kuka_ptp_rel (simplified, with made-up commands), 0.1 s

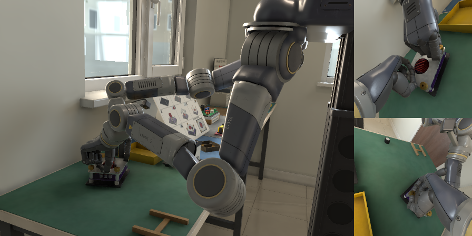R joints -17 71 -60 17 93 -87 -102, 512 106 43, 0 0 -100, -65 76 0, 4, tips 18 33 106, 18 61 108, 7 44 71, -10 40 63, -21 39 57. L joints 68 37 -80 98 36 -59 0, 522 215 38, 11 -3 -99, -94 33 -11, 0, tips 18 -41 104, 21 -51 106, 7 -45 63, -10 -43 56, -22 -42 51. Torso joints 536. Base. Camera 6 882 386, 38 -90 -21, -92 -40 5

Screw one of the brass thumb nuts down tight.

R: PTP_REL {A1 -0.03, A2 0.02, A3 0.00, A4 -0.07, A5 0.01, A6 0.00, A7 -0.03}
R: GRIP(7.8)
R: SET_thumb({thumb_x -0.9, thumb_y -0.6, thumb_z -0.4})
R: SET_index({index_x 1.4, index_y 0.6, index_z -0.4})
